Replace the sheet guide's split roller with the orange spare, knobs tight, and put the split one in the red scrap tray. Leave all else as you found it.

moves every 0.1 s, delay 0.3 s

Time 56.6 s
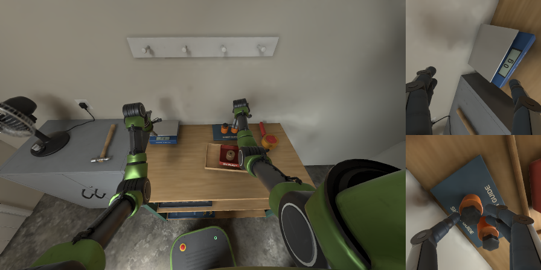C549 R564680430500600500458500409043t500469646i512529647m488529646e555628327 L423650402489567574525574437126t500575645i512426647m488426647e436636294

R509499467
R496499464t500503499
R480499470
R467499482t500505499
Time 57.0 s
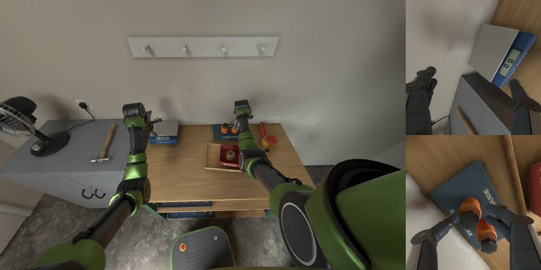C549 R566680425500600500458500409045t500467646i512529647m488529646e555632322 L422650402489567574525574437126t500575645i512426647m488426647e436636293

R462499501t500505499
R464499519
R480499533t500499501
R500500537t500497501
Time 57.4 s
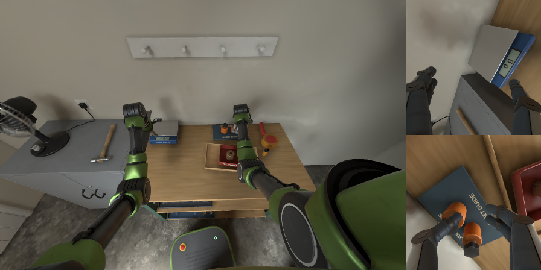C549 R559680419500600500458500409039t500473645i512529647m488529646e552638317 L422650402489567574525574437126t500575645i512426647m488426647e436636294

R521499529t500497501
R535498515t500497501
R537498494t500497501
R533498477
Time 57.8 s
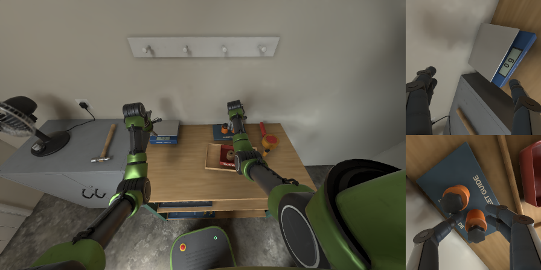C549 R556680428500600499458500409040t500472645i512529647m488529646e551631324 L423651402489567574525573437126t500575645i512426647m488426647e437636294

R516499464
R498499461t500501499
R478499468
R465499481t500502499
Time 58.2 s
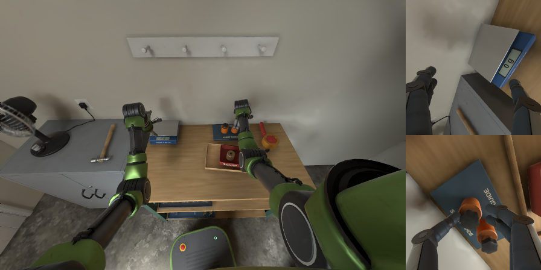C549 R567680425500600500458500409044t500468646i512529647m488529646e555632323 L422650402489567574525574437126t500575645i512426647m488426647e436636294

R462499502
R465500521
R482500534
R501500538t500497501
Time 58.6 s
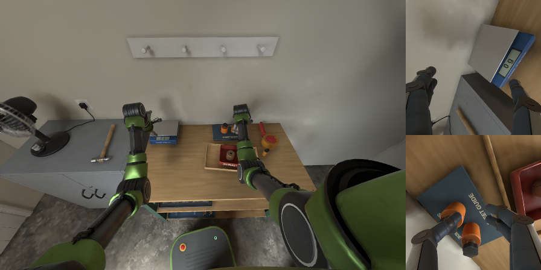C549 R559680418500600500458500409041t500471645i512529647m488529646e552638317 L422650402489567574525574437126t500575645i512426647m488426647e436636294

R522499530t500496501
R534498518
R530498507
R519497502501498500500t500499500
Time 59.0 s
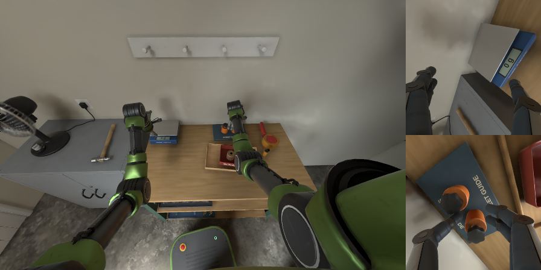C549 R557680429500600500458500409041t500471645i512529647m488529646e552629326 L423651402489567574525574437126t500575645i512426647m488426647e436636294

R507498500501488500500t500500501
R501498500501479500500t500501500
R499499499500480500500
R499499499500487500500
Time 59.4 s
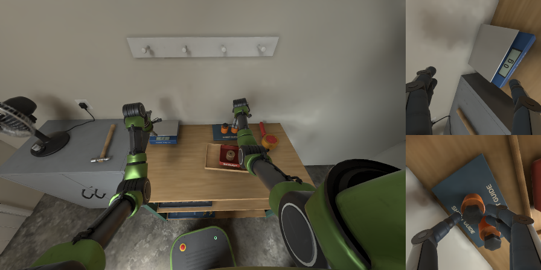C549 R564680431500600500461500408043t500469646i512529647m488529646e554627328 L422650402489567574525574437126t500575645i512426647m488426647e436636294

hold
hold
hold
hold
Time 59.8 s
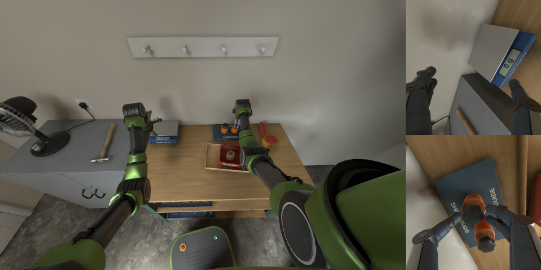C549 R564680431500600500478500402042t500470646i512529647m488529646e556627327 L422650402489567574525574437126t500575645i512426647m488426647e436636294

R500499498500511500500
R500499498500521500500
R499499496500521500500
R498498492
R506499484500506500500
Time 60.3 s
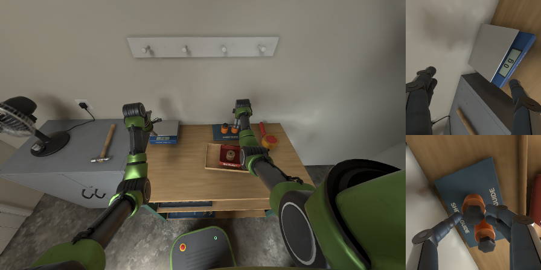C549 R564680431500600500470500405042t500470646i512529647m488529646e556627328 L422650402489567574525574437126t500575645i512426647m488426647e436636294

R513499475
R510499467
R497499462
R479499469t500503499
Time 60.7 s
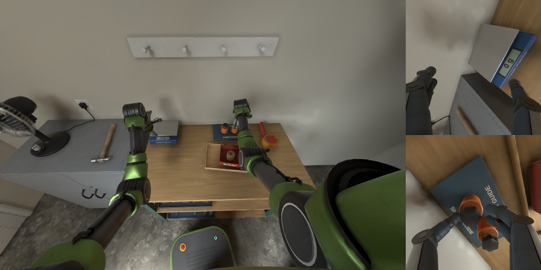C549 R566680428500600500458500409044t500468646i512529647m488529646e555630325 L423650402489567574525574437126t500575645i512426647m488426647e436636294

R466499481
R462499502t500503499
R466499521
R482499534
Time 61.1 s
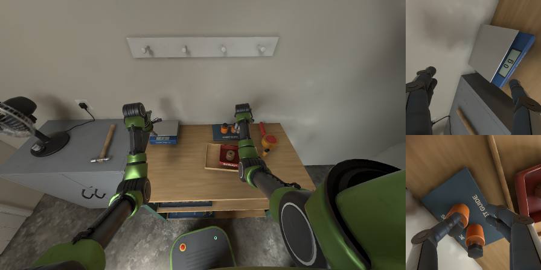C549 R562680418500600500458500409042t500470645i512529647m488529646e553638317 L422650402489567574525574437126t500575645i512426647m488426647e436636294

R501499537t500497501
R521499528
R533499517t500496501
R529498507t500497501
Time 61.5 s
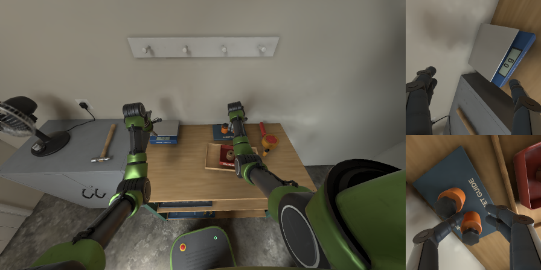C549 R555680426500600500458500409039t500473644i512529647m488529646e551631324 L423651402489567574525574437126t500575645i512426647m488426647e437636294

R520498502501498500500
R508498500501488500500
R502499500501479500500t500501500
R500499500501480499500
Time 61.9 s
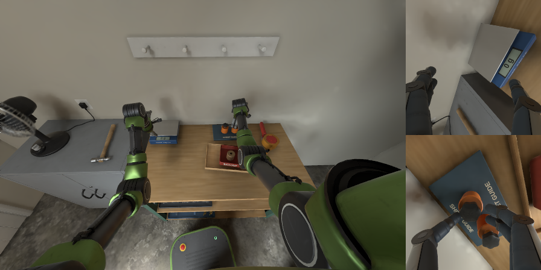C549 R563680431500600500459500409043t500469646i512529647m488529646e554627328 L422650402489567574525574437126t500575645i512426647m488426647e436636294

hold
hold
R500498499500498500500
hold
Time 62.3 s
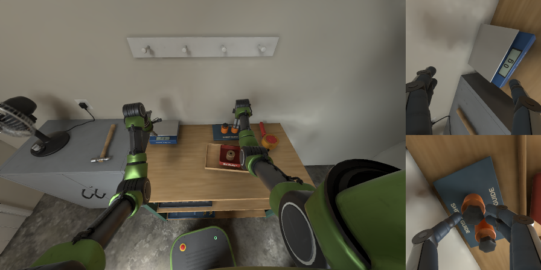C549 R564680431500600500477500403042t500470646i512529647m488529646e556628327 L423650402489567574525574437126t500575645i512426647m488426647e436636294

hold
hold
Rt500506500i500494500m500496501
R500499498
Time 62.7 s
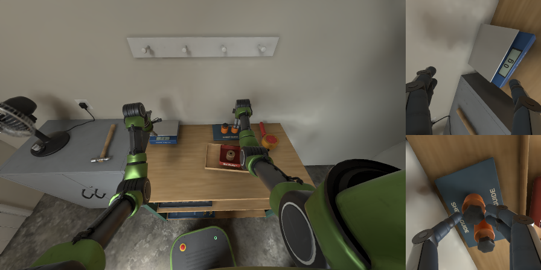C549 R564680431500600500479500402042t500470646i512529647m488529646e556627327 L422650402489567574525574437126t500575645i512426647m488426647e436636294

Rt500506500i500494500m500495500
Rt500506500i500494500m500494500
Rt500501500i500494500m500494500
Ri500497500m500494500
Rt500508497i500494498m500495498
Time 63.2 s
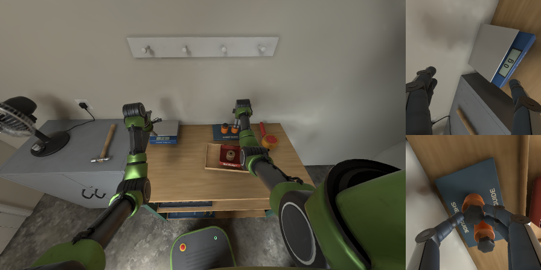C549 R564680431500600500479500402032t500475646i512524647m488525647e556628327 L422650402489567574525574437126t500575645i512426647m488426647e436636294

Rt500523491i500485494m500486494
Rt500534483i500476489m500477490
Rt500535481i500474488m500475489
R499498498500506500500t500534482i500474489
R499498498500515500500t500533483m500474489
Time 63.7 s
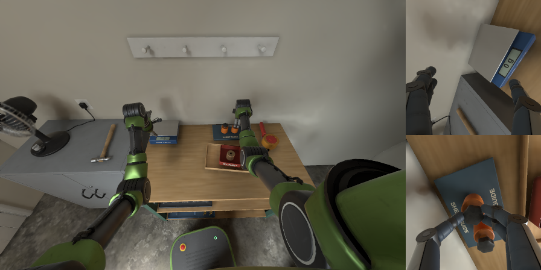C549 R564680431500600500478500402027t500477645i512521647m488521646e556628327 L422650402489567574525574437126t500575645i512426647m488426647e436636294

R499498498500524500500
R499498498500529500500
R499498498501526500500
R499498498501517500500
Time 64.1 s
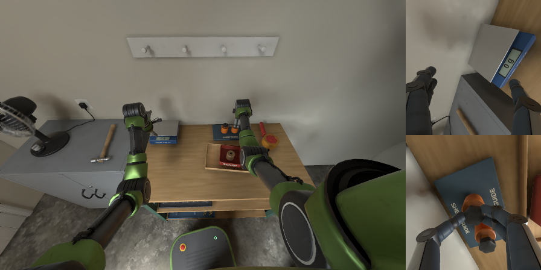C549 R564680431500600500470500404026t500478644i512521646m488521646e555627328 L422650402489567574525574437126t500575645i512426647m488426647e436636293

R499497498501509499500
hold
hold
hold
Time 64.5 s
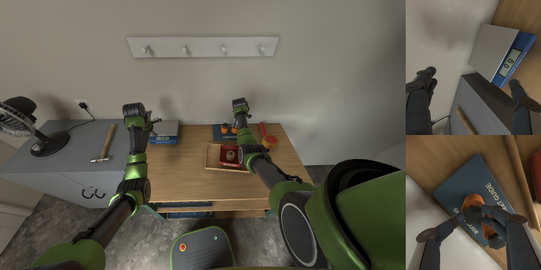C549 R564680431499600500447500415026t500478644i512521646m488521646e554625329 L422650402489567574525574437126t500575645i512426647m488426647e436636293

R500498498500510500500
R500498498500521500500
R500498498500529500500
R499498498500533500500
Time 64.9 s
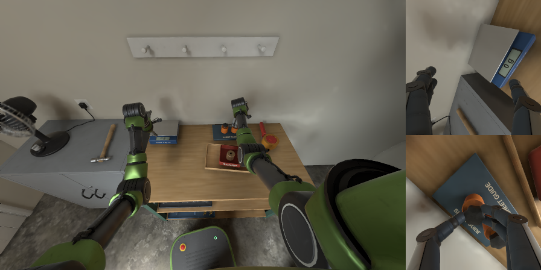C549 R564680431500600500445500416026t500478644i512521646m488521646e553625329 L422650402489567574525574437126t500575645i512426647m488426647e436636293

R499498498501533499500
R499497498501534499500
R500498498501534499500
R500498498500532500500
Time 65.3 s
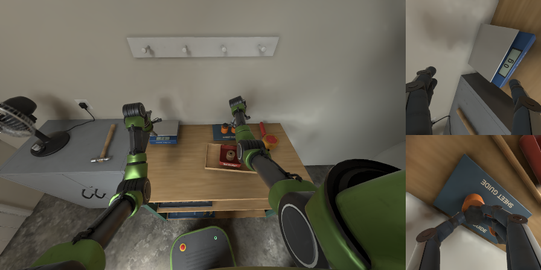C549 R564680431499600500423499436026t500478644i512521646m488521646e552619334 L423650402489567574525574437126t500575645i512426647m488426647e436636294

R500498498500523500500
hold
hold
hold
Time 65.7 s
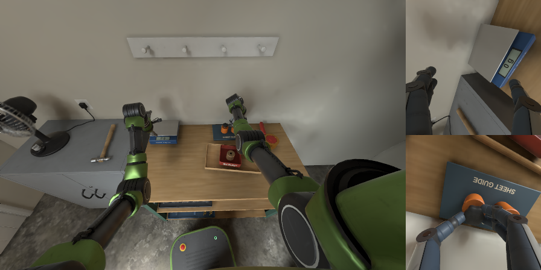C549 R564680431500600500405500468026t500478644i512521646m488521646e550608341 L423650402489567574525574437126t500575645i512426647m488426647e436636294

hold
hold
R499497498t500517494i500486496m500486496
R498497497t500501500i500499500m500499500
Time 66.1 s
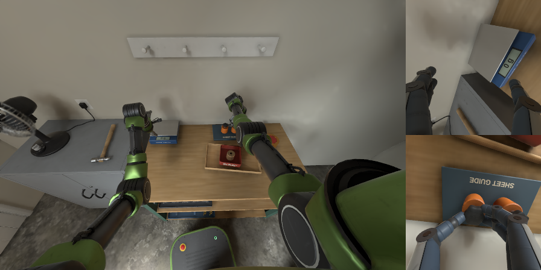C549 R564680431500600500403500475026t500478644i512521646m488521646e550605342 L423650402489567574525574437126t500575645i512426647m488426647e436636294

R499498498t500499500i500501500m500501500
R499498498500498500500t500498500i500503500m500503500
R499498498500487500500t500497500i500504500m500504500
R499498498500474500500t500495500i500506500m500506500
R500499496500464500500t500494500i500506500
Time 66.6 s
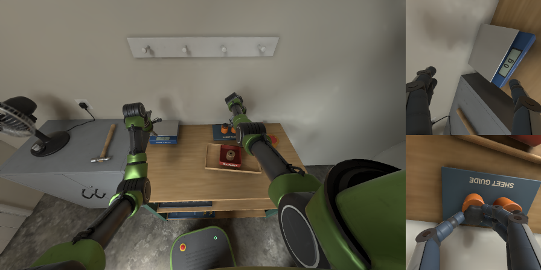C549 R564680431500600500403500475030t500476645i512523647m488523647e550605342 L422650402489567574525574437126t500575645i512426647m488426647e436636294

R501499496501453500500t500497500i500504500m500503500
R501499497501443500500i500501500
R501498498501448499500
R501498499501465499500
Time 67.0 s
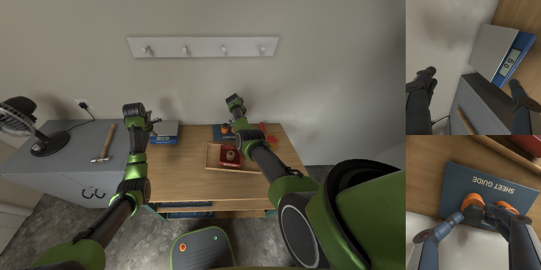C549 R564680431500600499413499450041t500470645i512529647m488528647e551618335 L423650402489567574525574437126t500575645i512426647m488426647e436636294

hold
R500499499501495500500
hold
hold
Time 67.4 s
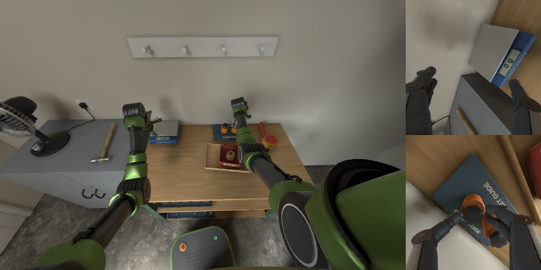C549 R564680431500600500449500414042t500470645i512529647m488529647e554625329 L422650402489567574525574437126t500575645i512426647m488426647e436636294

Rt500504501i500494500m500495500
hold
Rt500505500i500494500m500495500
Rt500506500i500494500m500495500
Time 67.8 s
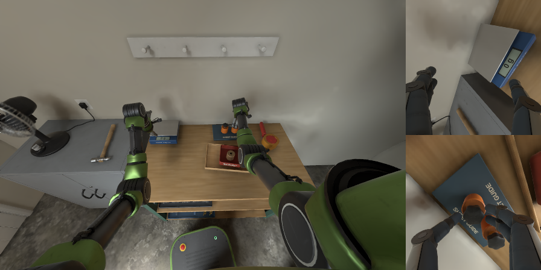C549 R564680431500600500451500413042t500470645i512529647m488529647e554626328 L423650402489567574525574437126t500575645i512426647m488426647e436636294

Rt500506500i500494500m500495500
Rt500501500i500498500m500495500
Rt500508497i500493498m500494498
R500499498t500521491i500483494m500484494
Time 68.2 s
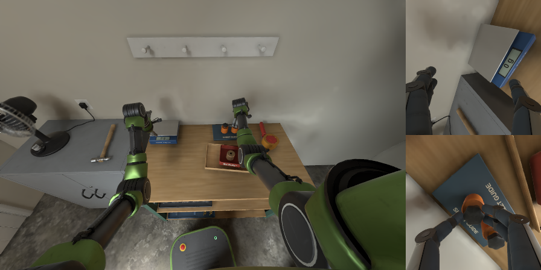C549 R564680431500600500451500413030t500475646i512522647m488523647e554626329 L422650402489567574525574437126t500575645i512426647m488426647e436636294

Rt500533483i500474488m500476489
Rt500534482i500473488m500475489
R500498498500502500500m500474489
R500498498500509500500
R500498498500517500500
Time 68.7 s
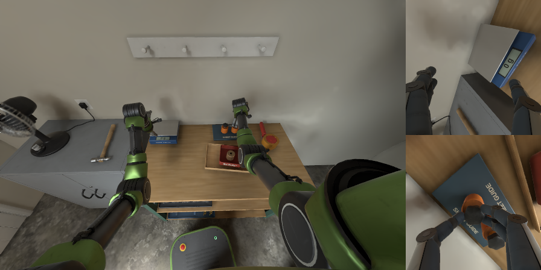C549 R564680431500600500451500413026t500477645i512520646m488521646e554626328 L422650402489567574525574437126t500575645i512426647m488426647e436636294

R500498498500523500500
R500498498500524500500
R499498498500518499500
hold
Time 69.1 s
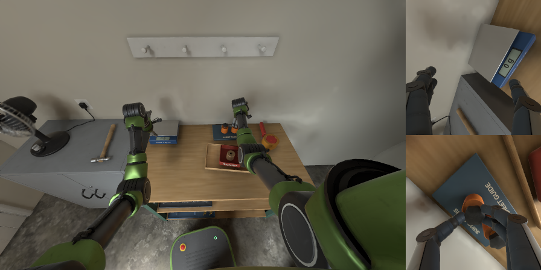C549 R564680431500600500442500419026t500478645i512520646m488521646e553624330 L423650402489567574525574437126t500575645i512426647m488426647e436636293

hold
hold
hold
Rt500531485i500474489m500475490
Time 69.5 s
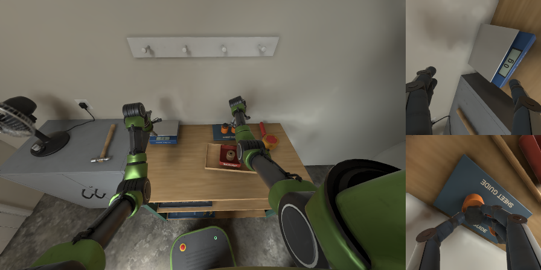C549 R564680431500600500428500431026t500478644i512520646m488521646e552622332 L423650402489567574525574437126t500575645i512426647m488426647e436636293

R499498497t500516494i500487496m500488496
Rt500499500i500500501m500500501
Rt500499500i500502500m500502500
R499498499501498500500t500498500i500503500m500503500
R500499499501485500500t500498499i500504499m500504499
R500499499500470500500t500496500i500507500m500506500
